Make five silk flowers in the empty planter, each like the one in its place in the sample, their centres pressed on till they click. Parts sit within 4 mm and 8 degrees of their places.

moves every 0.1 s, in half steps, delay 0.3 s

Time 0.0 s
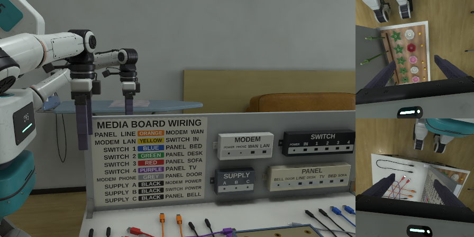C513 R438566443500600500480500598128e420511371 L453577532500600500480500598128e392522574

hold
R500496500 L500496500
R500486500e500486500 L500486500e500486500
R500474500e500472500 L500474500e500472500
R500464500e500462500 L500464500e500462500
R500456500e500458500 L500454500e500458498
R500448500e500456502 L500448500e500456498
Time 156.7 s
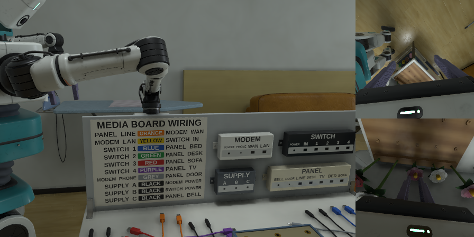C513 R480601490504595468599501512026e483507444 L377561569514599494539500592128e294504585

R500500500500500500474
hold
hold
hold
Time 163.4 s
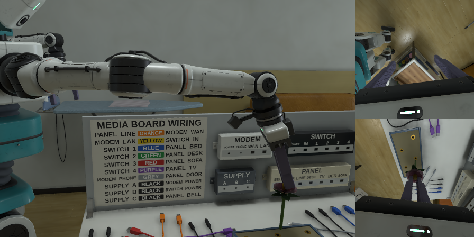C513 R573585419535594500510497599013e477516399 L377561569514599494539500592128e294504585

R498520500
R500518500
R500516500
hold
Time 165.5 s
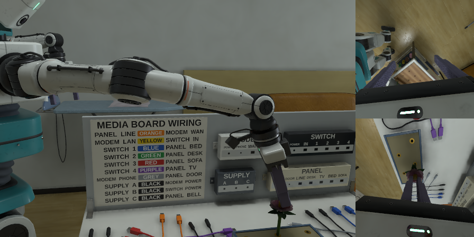C513 R572598419534594501509496599013e478519400 L377561569514599494539500592128e294504585

hold
R500500500
R500494500
R500486500
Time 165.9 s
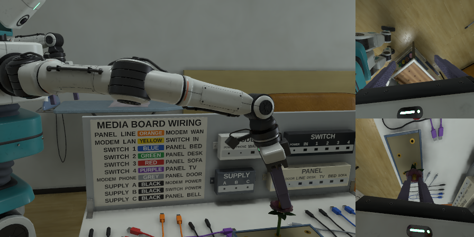C513 R572597419534594501509496599026e477519400 L377561569514599494539500592128e294504585

R500474500
R498464504500502502500
R495454522496512504500
R489444539492522505500
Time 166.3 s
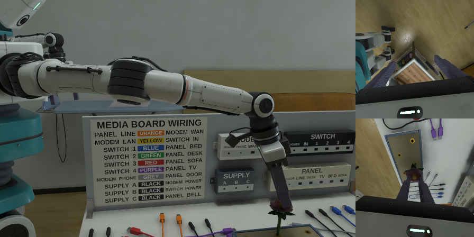C513 R572596419534594501509496599026e477519399 L377561569514599494539500592128e294504585

R478438557493524508500
R468436566495520508500
R459436569498518506500
R455438571500516504500
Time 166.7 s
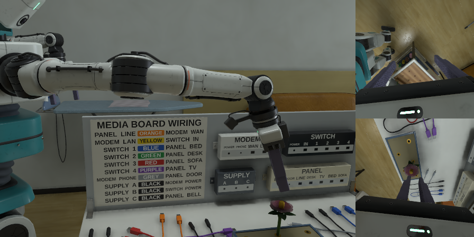C513 R570586423532595495518499598026e478516402 L377561569514599494539500592128e294504585

R453442573500512504500
R451444575502512504500
R451446577502512504500
R449448575502510502500e504468530
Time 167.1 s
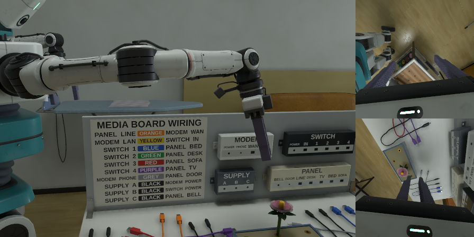C513 R562572438527596489532502595026e480511407 L377561569514599494539500592128e294504585

R449448577502510502500
R449450577502512500500
R449454579502512498500
R449458579502512498500
